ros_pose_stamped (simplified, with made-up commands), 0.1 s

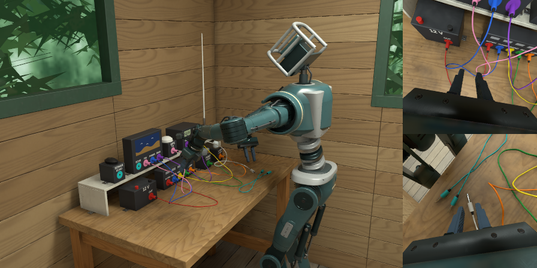R 339 -112 890, -38 32 -86, 65 76 0, 27. L 445 371 980, 50 0 -86, 1 -100 1, 27. Base. Camera -486 1632 1559, 53 -81 -26, -84 -54 -3
right_pose: {position: {x: 0.3387, y: -0.1125, z: 0.8897}, orientation: {x: -0.332, y: -0.907, z: -0.088, w: 0.244}}
right_gripper: {position: 0.0266}
left_pose: {position: {x: 0.4454, y: 0.3709, z: 0.9804}, orientation: {x: 0.966, y: 0.004, z: 0.260, w: 0.003}}
left_gripper: {position: 0.0272}
base: {forward: 0.0000, left: 0.0000, turn_left: 0.000}

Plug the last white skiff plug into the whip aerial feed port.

right_pose: {position: {x: 0.3376, y: -0.1106, z: 0.8885}, orientation: {x: -0.321, y: -0.911, z: -0.086, w: 0.245}}
left_pose: {position: {x: 0.4382, y: 0.3970, z: 0.9781}, orientation: {x: 0.966, y: 0.004, z: 0.260, w: 0.002}}
base: {forward: 0.0001, left: 0.0000, turn_left: 0.000}
